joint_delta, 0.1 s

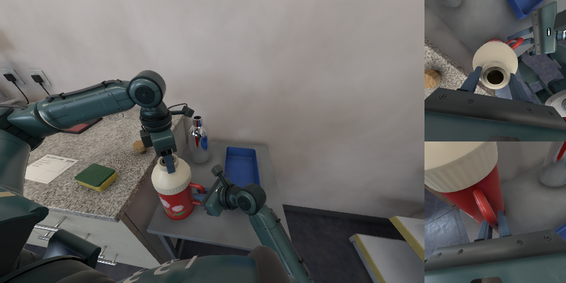R joints 14 -2 -44 107 35 -70 153, 365 159 100, 18 80 -58, 98 -22 -1, 13. L joints 89 63 -73 127 99 -103 -161, 350 240 254, 0 0 -100, -72 -70 0, 58. Torso joints 334. Base. Head 18 38. Camera 111 27 555, 75 24 -62, 31 -95 0

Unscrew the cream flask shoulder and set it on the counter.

R500500501499502500500487 L501500500500501499520485 B500500500
